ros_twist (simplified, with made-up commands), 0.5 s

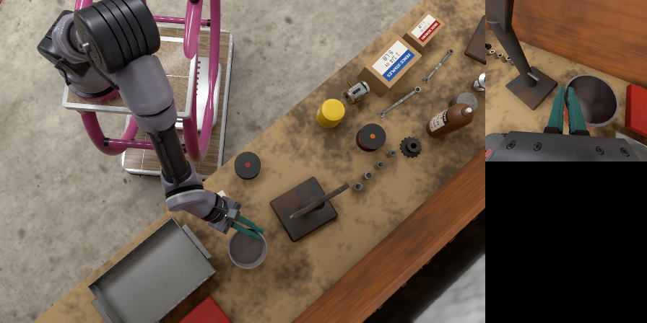R 650 412 163, 31 73 -61, 92 -39 0, 7. Camera 666 369 1238, -18 -1 -98, -8 100 1

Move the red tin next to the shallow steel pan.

twist: {linear: {x: -0.001, y: -0.007, z: -0.056}, angular: {x: 0.00, y: 0.01, z: -0.04}}
gripper: {position: 0.022}
